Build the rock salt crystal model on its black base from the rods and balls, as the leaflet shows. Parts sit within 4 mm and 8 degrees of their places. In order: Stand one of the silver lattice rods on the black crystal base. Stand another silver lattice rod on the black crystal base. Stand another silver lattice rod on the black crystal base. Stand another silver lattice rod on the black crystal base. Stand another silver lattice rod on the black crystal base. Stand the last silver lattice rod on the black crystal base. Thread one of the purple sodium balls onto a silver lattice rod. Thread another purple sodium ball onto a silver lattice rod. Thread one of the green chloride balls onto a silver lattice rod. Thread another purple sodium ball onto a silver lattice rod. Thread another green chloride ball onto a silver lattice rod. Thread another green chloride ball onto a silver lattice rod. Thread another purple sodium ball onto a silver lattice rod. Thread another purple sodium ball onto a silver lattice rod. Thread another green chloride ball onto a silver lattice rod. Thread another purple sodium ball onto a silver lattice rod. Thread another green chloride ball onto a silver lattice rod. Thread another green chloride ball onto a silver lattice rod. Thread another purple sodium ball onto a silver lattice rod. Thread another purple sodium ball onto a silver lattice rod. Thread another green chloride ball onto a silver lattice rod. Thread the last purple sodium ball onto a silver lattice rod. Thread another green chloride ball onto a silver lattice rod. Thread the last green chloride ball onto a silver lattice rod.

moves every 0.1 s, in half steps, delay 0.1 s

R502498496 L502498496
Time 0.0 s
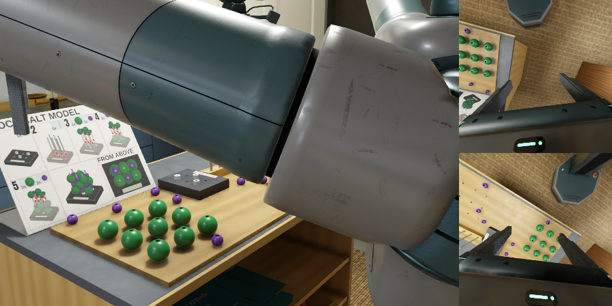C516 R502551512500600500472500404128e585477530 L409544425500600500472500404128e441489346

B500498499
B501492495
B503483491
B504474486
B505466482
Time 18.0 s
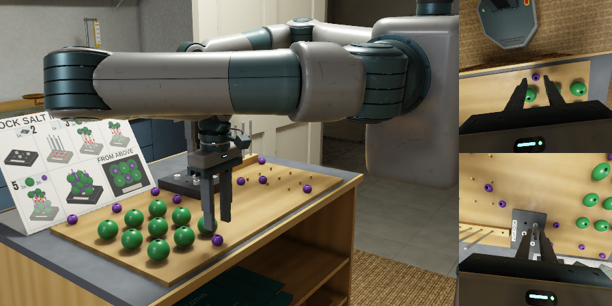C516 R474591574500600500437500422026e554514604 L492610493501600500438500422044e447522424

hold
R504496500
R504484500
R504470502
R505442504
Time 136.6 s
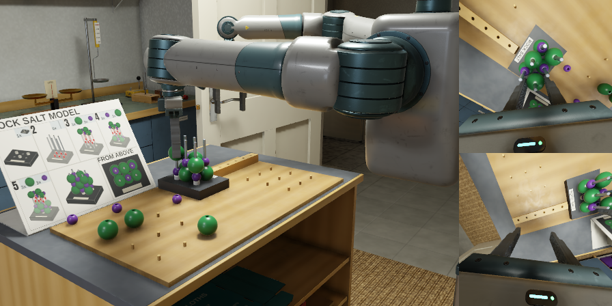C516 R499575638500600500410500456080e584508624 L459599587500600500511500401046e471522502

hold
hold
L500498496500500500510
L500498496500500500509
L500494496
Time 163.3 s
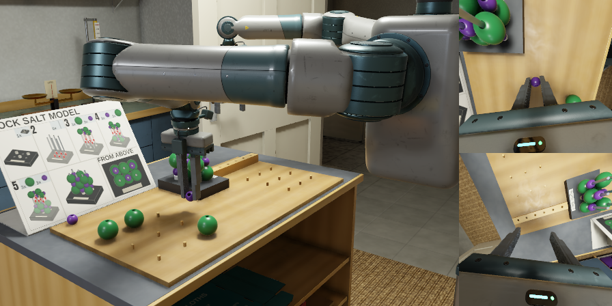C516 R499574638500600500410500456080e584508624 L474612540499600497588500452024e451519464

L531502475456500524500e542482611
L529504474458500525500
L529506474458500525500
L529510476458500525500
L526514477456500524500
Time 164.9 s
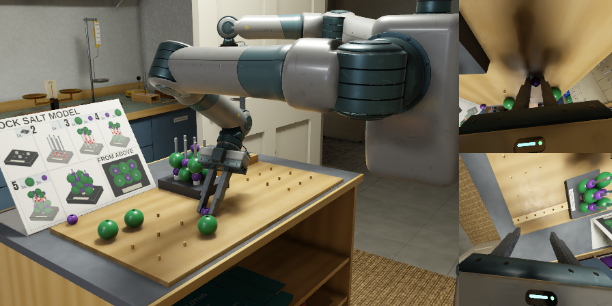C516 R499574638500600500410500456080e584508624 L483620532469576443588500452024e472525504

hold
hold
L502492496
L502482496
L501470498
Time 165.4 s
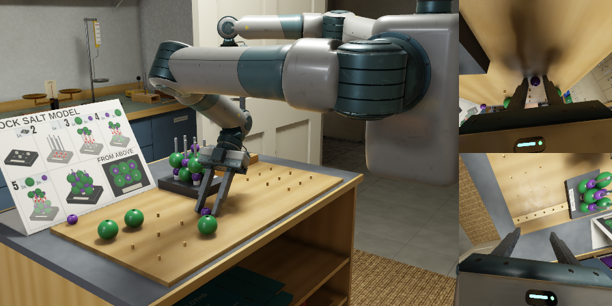C516 R499575638500600500410500456080e584508624 L483619532469576443588500452039e472524504

L501462498
L499466497509500495505
L499476497520500489500
L499486497532500482500
L502490496539500478500
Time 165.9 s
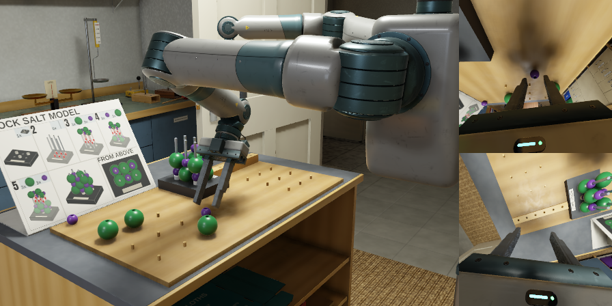C516 R499575638500600500410500456080e584508624 L483614532473582450588500452044e467518498

L501490498543500478500
L503488499544500476500
L502488501544500476500
L504486502545500474500e451498390
L503486499542500475500
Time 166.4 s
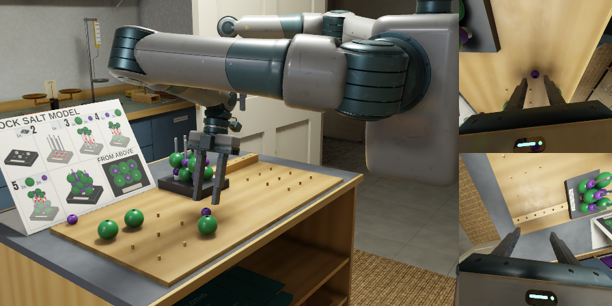C516 R499575638500600500410500456080e584508624 L483612533488597479588500452044e455516476

L502486501542500475500
L503488499533500480500
L503492499521500488500
L503496499
L503498499503500499500
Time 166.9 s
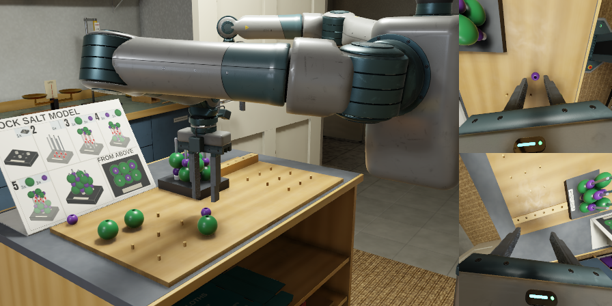C516 R499574637500600500410500456080e584509624 L483610533500600500588500452044e450517459

hold
hold
L501498498
hold
L501504498500506500500
L501518498500516500500
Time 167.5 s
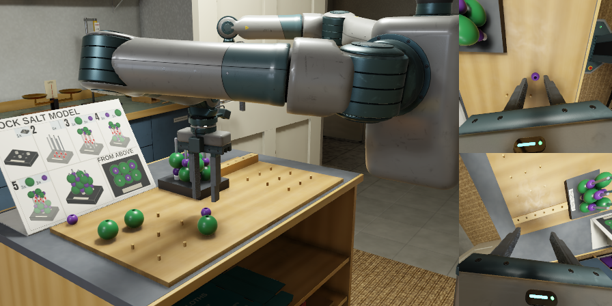C516 R499574638500600500410500456080e584509624 L483610533500600500588500452044e450517459

L501532498500530500500
L501544498500540500500
L501548498500538500500
L502546496500526500500
L501536498502514501500
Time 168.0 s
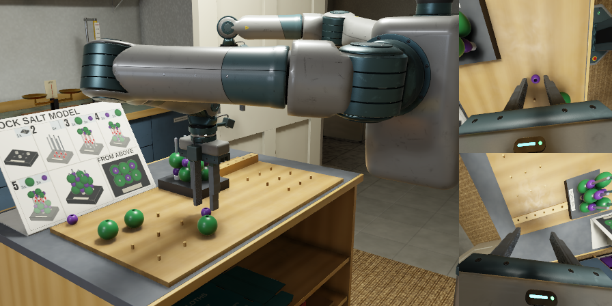C516 R499574638500600500410500456080e584509624 L483617533500600500576500435044e450521460

L501520498502506501500
L501508498502502501477
L501498498
L501496498500500500500
hold
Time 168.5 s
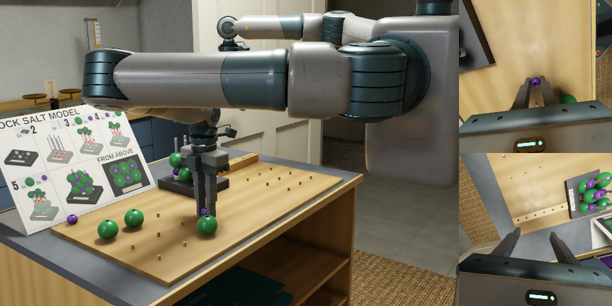C516 R499574638500600500410500456080e584509624 L483621533500600500572500431026e450524460

hold
L501498498500500500494
L500490500500502500500
L502476501500506500500
L499452511500514500500e502468510
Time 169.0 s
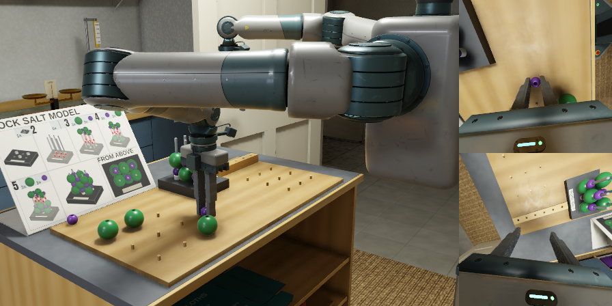C516 R499575638500600500410500456080e584509624 L483620533500600500571500430026e450524460

L497426527500524500500
L492404547500534500500
L488396565500540500500
L484392578500542500500
L483394587500544500500
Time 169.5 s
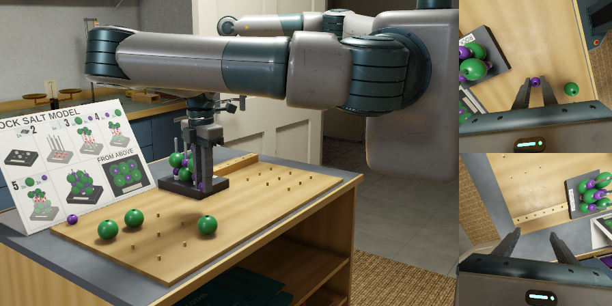C516 R499575638500600500410500456080e584507624 L481604541500600500556500417026e451515463

L482400593500546500500
L481404599502546501500
L481416604501544503500
L481428605501542503500
L484448594501536503500
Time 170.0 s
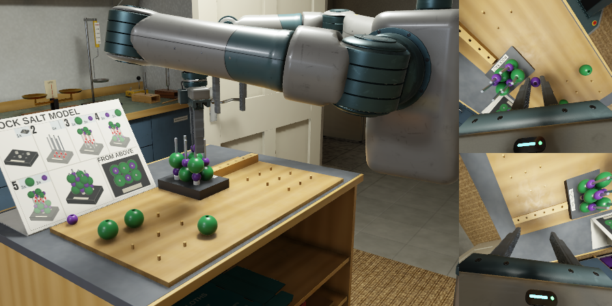C516 R499574638500600500410500456080e584507624 L476583564500600500523499403026e459505481

L487468573502528501500
L490484546502518501500
L495494522
hold
hold
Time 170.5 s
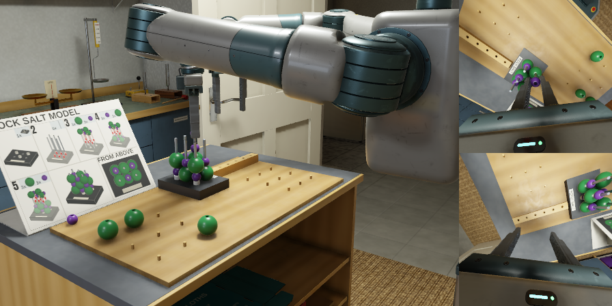C516 R499575638500600500410500456080e584507624 L474579575500600500510500401026e464505490

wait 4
L500498496
hold
hold
Re487510494 L500504496
L498508495
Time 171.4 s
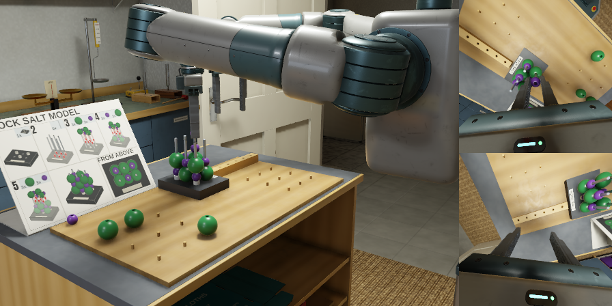C516 R499575638500600500410500456080e584508624 L474579575500600500510500401026e464505490

L498518495
L500524496
L502544496
L502558496
L501562498
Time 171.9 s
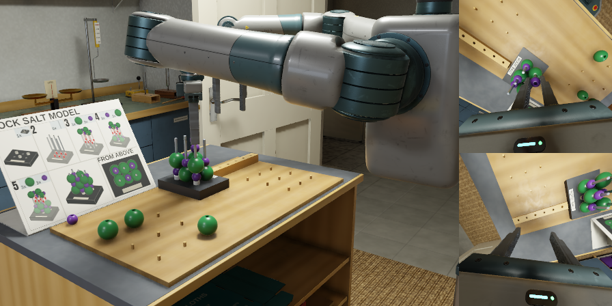C516 R499574638500600500410500456080e584508624 L474587574500600500510500401026e463510490

L501554498
L501534498
L502516496
L502504496
L502500496500500500510
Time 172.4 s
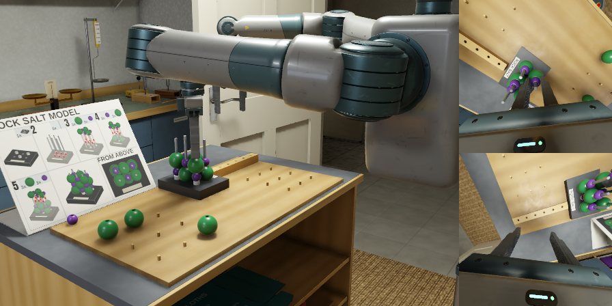C516 R499575638500600500410500456080e584508624 L474594575500600500510500401026e463514490

L500498496500500500509
L499494497
L501480498
L502460496
L503428488
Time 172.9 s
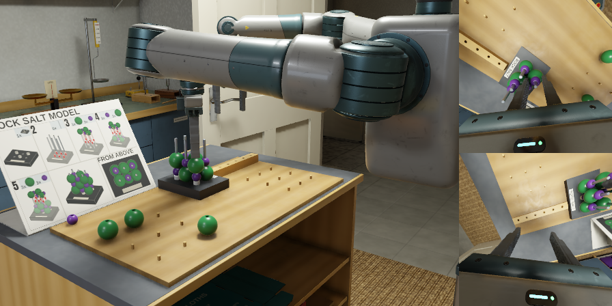C516 R499575638500600500410500456080e584508624 L474592575500600500510500401035e463513490

L505406474500502500500
L508410444
L514436412501504498500
L517480385
L519516370501504498529e455498396
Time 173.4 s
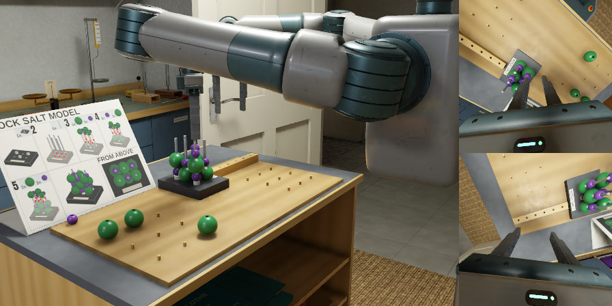C516 R499575638500600500410500456080e584508624 L476577563500600501508501400035e458504478

L521546367498504499500
L523560368498504499500
L525570368498504499500
L524574370498504499500
L523576372498504499500
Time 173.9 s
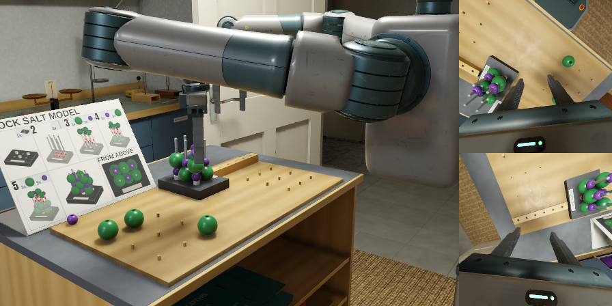C516 R499574638500600500410500456080e584508624 L480589536499600501506501400064e450509456

L522574374498504499500
L522574378499504497500
L521570386499504497500e489540409
L517556409
L513538433500502500500
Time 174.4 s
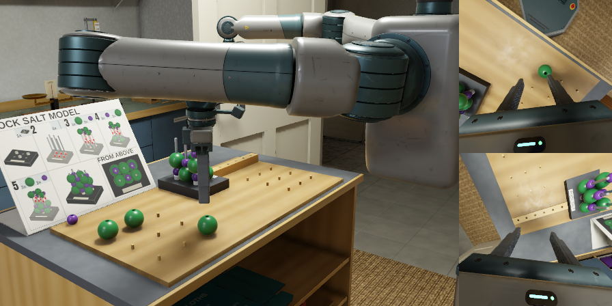C516 R499575637500600500410500456080e584509624 L484604511500600501503501400064e447517437

L508520462
hold
hold
hold
hold
hold
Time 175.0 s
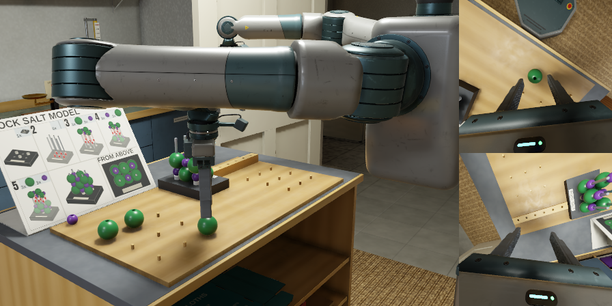C516 R499574637500600500410500456080e583509624 L485607507500600501502501400064e447519433

hold
L502498501
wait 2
L502508501
L504520502
L504540502
L504554502
L503554499
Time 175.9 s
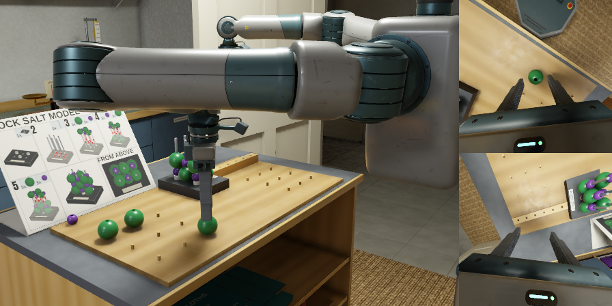C516 R499574638500600500410500456080e583509624 L485610508500600501502501400064e447521434

L501542498
L501524498500500500500
L503508499500500500479
hold
L503496499
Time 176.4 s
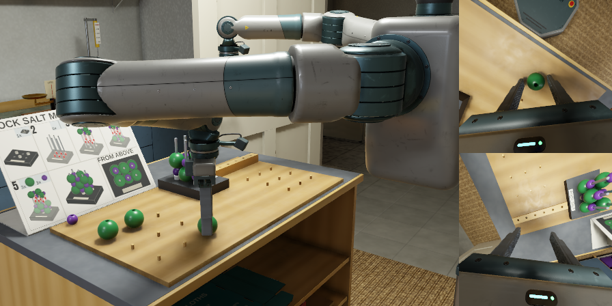C516 R499574638500600500410500456080e583509624 L485618508500600500502500400050e447526435

hold
hold
L502498501500500500496
L502494501
L502482501
L502464505
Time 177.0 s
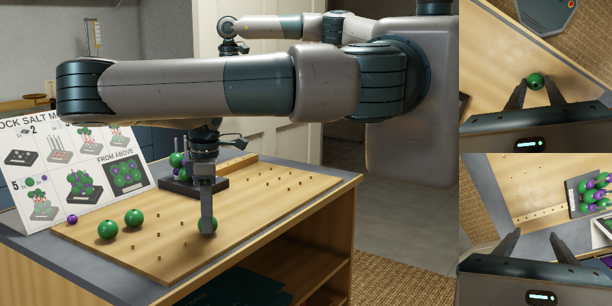C516 R499574637500600500410500456080e583509624 L485617507500600500502500400046e447526436

L500438524e501458518
L499416550502498501500
L497408578500496500500
L496410599
L494418614500496500500
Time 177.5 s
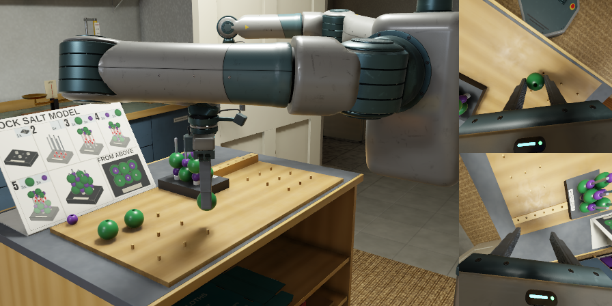C516 R499574638500600500410500456080e584508624 L484602519500600500504500400046e447516444

L493426622
L493434626502496501500
L494438629502496501500e533468612
L493442631502496501500
L493446631502496501500
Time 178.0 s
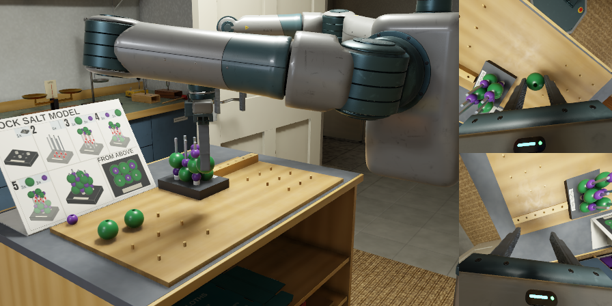C516 R499575638500600500410500456080e584508624 L483589545501600500507500400046e453509467

L492448633502496501500
L492450633502496501500
L493454626501496503500
L493460616
L494468594
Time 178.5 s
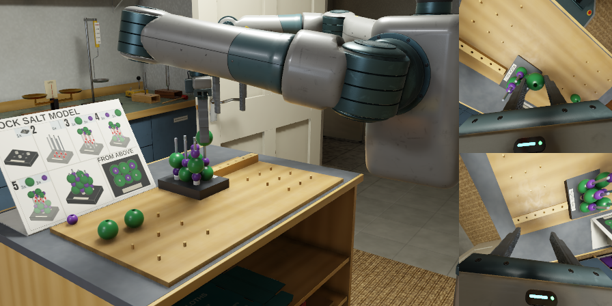C516 R499575638500600500410500456080e584508624 L481579573501600499509499400046e464506490

L495476568504498502500
L496484538
hold
hold
L499498497
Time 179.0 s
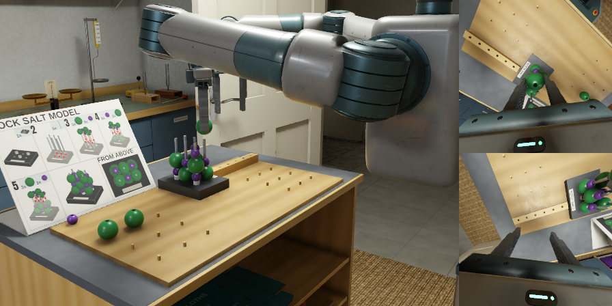C516 R499575638500600500410500456080e584508624 L480576582500600500510500401046e469505497

hold
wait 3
L500498496
hold
L500498496
hold
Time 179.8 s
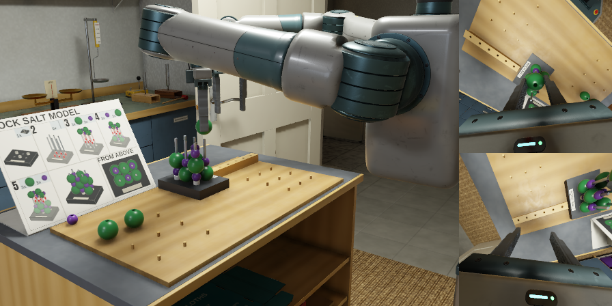C516 R499575638500600500410500456080e584508624 L480576582500600500510500401046e469505497

hold
L500508496
L501518494
L501530494
L502538496
L502556496
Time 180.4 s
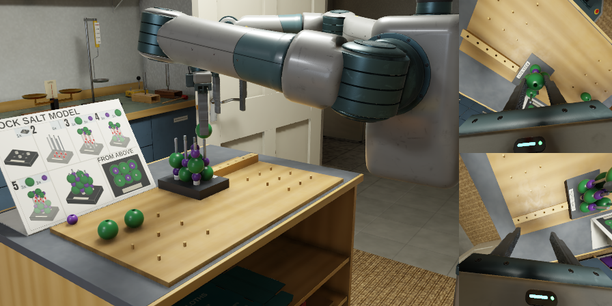C516 R499575638500600500410500456080e584508624 L480579582500600500510500401046e468507497

L501572498
L501570498
L502556496
L501532498
hold
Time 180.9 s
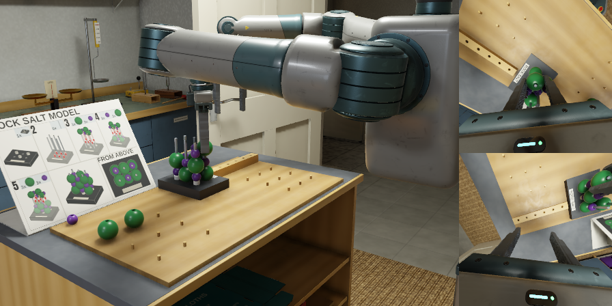C516 R499575638500600500410500456080e584508624 L480593582500600500510500401046e468515498

hold
L500498496500500500510
L500498496500500500509
L500494496
L502482496
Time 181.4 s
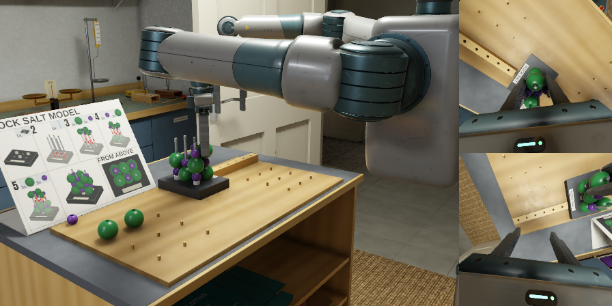C516 R499575638500600500410500456080e584508624 L480594582500600500510500401055e468516498

L500464496
L496434494
L486412487e501448492
L461412469500502500500e488452473
L434428448e475462453
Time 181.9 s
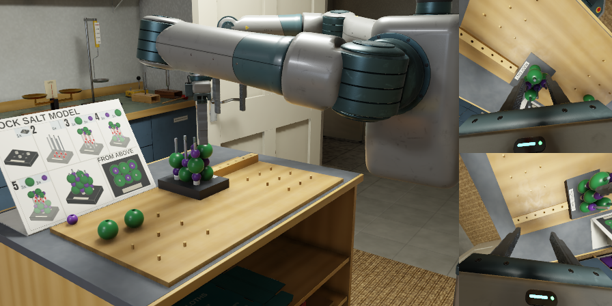C516 R499574638500600500410500456080e584508624 L478581581500600500510500401055e467508495

L408460432500502500500
L395488421500502500489
L391512420500504500500
L393528421
L395538421
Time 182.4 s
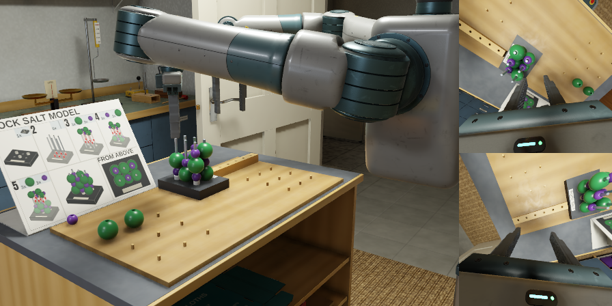C516 R499575638500600500410500456080e584508624 L459578567500600501508501400044e460506483

L395542421500502500500
L395548421
L396550424500504500500
L398554425
L400556426499504502500
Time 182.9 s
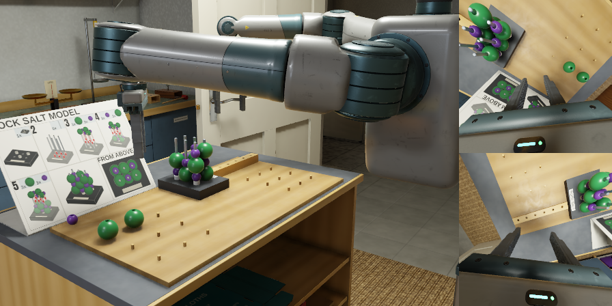C516 R499574638500600500410500456080e584508624 L435589550501600501506501400044e452514466

L400556426
L400558426499502502500
L401558428499502502500e494536480
L403560429e496536485
L411554435499504502500
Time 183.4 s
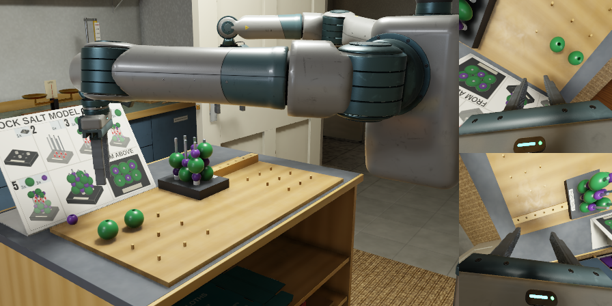C516 R499575638500600500410500456080e584509624 L413601535501600500504500400044e449522458

L422550440
L436542451
L450532460
L470518475
L486508487
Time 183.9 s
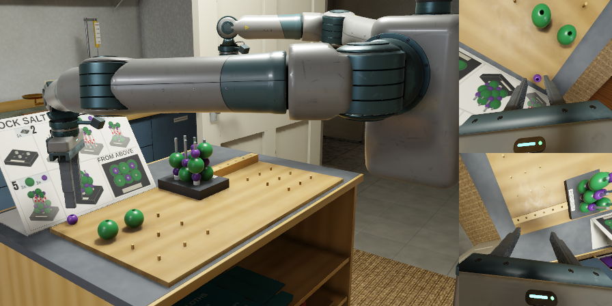C516 R499574638500600500410500456080e584508624 L400610526501600500503500400044e449527457

hold
hold
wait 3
L504496500
L506496501
hold
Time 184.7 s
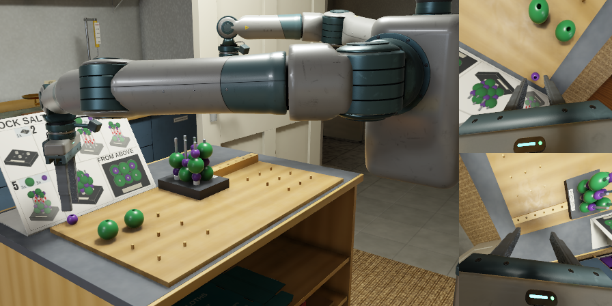C516 R499574638500600500410500456080e584508624 L399610525500600500503500400044e449528457

hold
L503498499
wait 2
L503508499
L501518498
L502538496
L502552496
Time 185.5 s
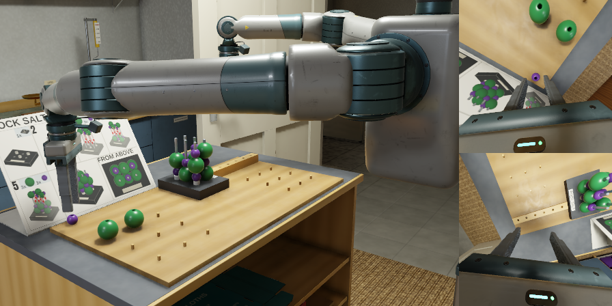C516 R499574638500600500410500456080e584508624 L399612526500600500503500400044e449529457

L502552496
L503542499
L503522499
L503508499502500501477
hold
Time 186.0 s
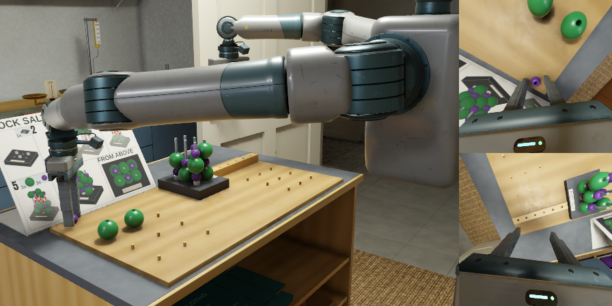C516 R499575638500600500410500456080e584508624 L399621526500600500503500400042e450534459

L503496499
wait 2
L503496497500500500494
L503494497
L504482500
L507466503
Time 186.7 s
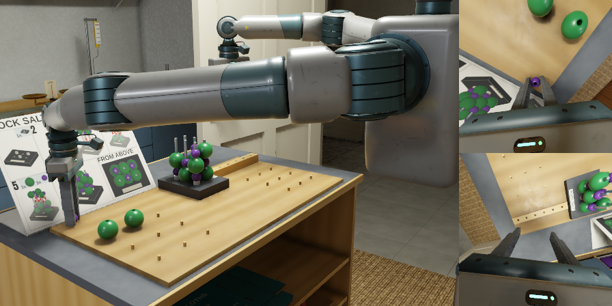C516 R499574638500600500410500456080e584508624 L399621526500600500503500400026e450534458

L524442520
L542424539500498500500
L561416559
L576418574500496500500
L585426583
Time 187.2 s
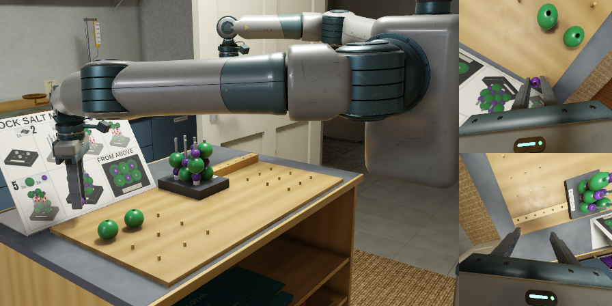C516 R499574637500600500410500456080e584508624 L406608533500600500504500400026e450526460

L589432589
L591438590499496497500
L593442591e528468574
L595446591500496500500
L594448593500496500500
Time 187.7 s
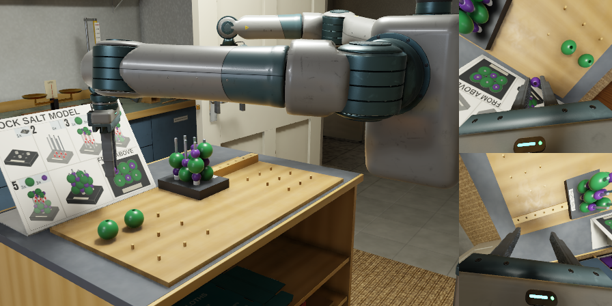C516 R499575638500600500410500456080e584508624 L424595551500600500506500400026e454518472

L596452594
L594454593
L594456593502498501500
L595456591502496501500
L591460585
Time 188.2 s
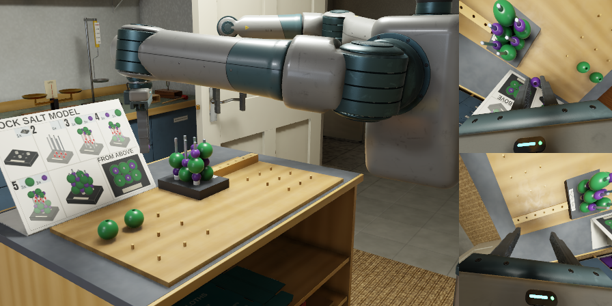C516 R499575638500600500410500456080e584508624 L444586572500600500508500400026e462513489

L581464579
L566472563500498500500
L551478547
L530486527
hold
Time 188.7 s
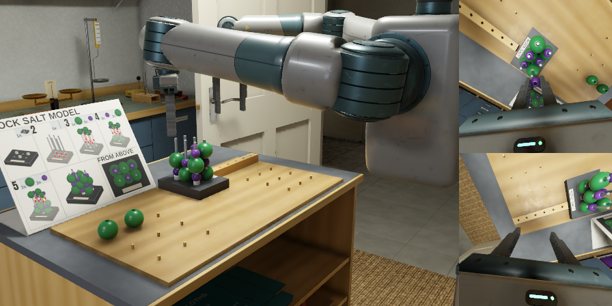C516 R499575638500600500410500456080e584508624 L458580586500600500510500400024e472511502

L504496500
hold
hold
hold
hold
